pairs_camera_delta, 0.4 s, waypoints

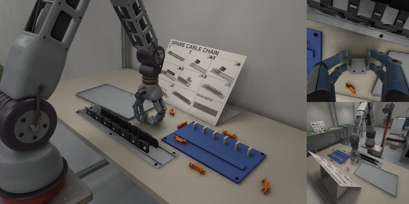R -15 63 976, -2 91 42, -87 -22 44, 49, tips 18 -32 146, 18 34 146, -18 33 146, -18 -32 146. Base. Camera 1341, 3 -91 -42

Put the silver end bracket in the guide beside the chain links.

position x=+3 y=-34 z=-36 rotation rx=-0.3 ry=+10.3 rz=+4.7 grip=-15 thumb thumb_x=+0 thumb_y=+19 thumb_z=-5 index index_x=+0 index_y=-29 index_z=-8 middle middle_x=+0 middle_y=-29 middle_z=-8 ring ring_x=+0 ring_y=+28 ring_z=-8 | base forward=+0 left=+0 turn_left=+0.0
